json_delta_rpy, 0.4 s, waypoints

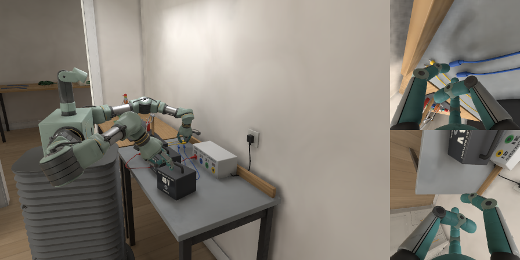R 447 -332 214, 56 10 -82, 81 14 57, 31, tips 0 29 102, 18 11 147, -18 11 147. L 639 366 47, -1 41 -91, 2 -91 -41, 31, tips 0 -28 102, 18 -10 146, -19 -11 147. Base. Camera 355 -1284 685, 20 93 -31, 98 -21 1

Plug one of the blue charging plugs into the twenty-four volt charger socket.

{"right": {"position": {"x": 0.1, "y": 0.0, "z": -0.1}, "thumb": {"thumb_x": 0.0, "thumb_y": -0.2, "thumb_z": -0.6}, "index": {"index_x": 0.0, "index_y": -0.1, "index_z": 0.0}, "middle": {"middle_x": 0.2, "middle_y": -0.2, "middle_z": -0.1}}, "left": {"position": {"x": 0.0, "y": 1.0, "z": -34.8}, "thumb": {"thumb_x": 0.0, "thumb_y": 0.1, "thumb_z": 0.1}, "index": {"index_x": -0.1, "index_y": 0.0, "index_z": 0.0}, "middle": {"middle_x": 0.1, "middle_y": 0.0, "middle_z": 0.0}}, "base": {"forward": 0.0, "left": -0.2, "turn_left": 0.0}}
